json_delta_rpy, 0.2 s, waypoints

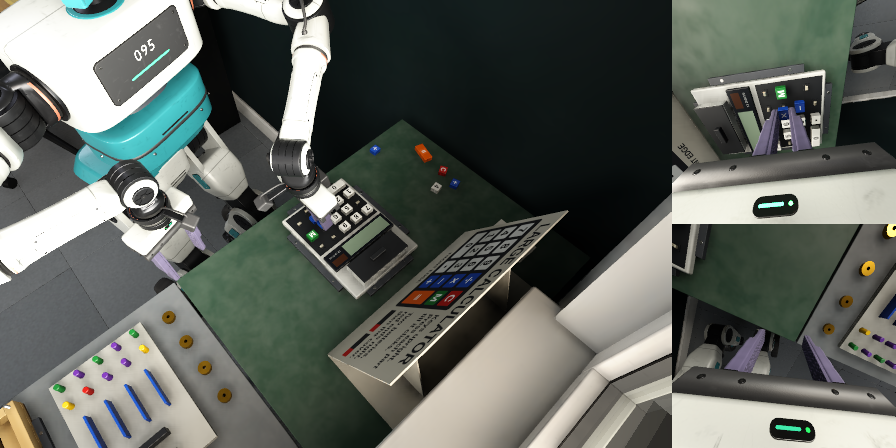R 320 -220 87, 0 0 -100, 0 -100 0, 70. L 504 16 61, 6 19 -98, -96 29 0, 18. Base. Camera 830 -403 905, -30 43 -85, 85 52 -3

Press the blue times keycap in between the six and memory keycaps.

{"right": {"position": {"x": 0.1, "y": -0.1, "z": -0.3}}, "left": {"position": {"x": 0.6, "y": 1.1, "z": -1.0}, "rotation": {"roll": 0.0, "pitch": 0.0, "yaw": 0.1}, "grip": 0.00}, "base": {"forward": -0.1, "left": -0.1, "turn_left": 0.0}}
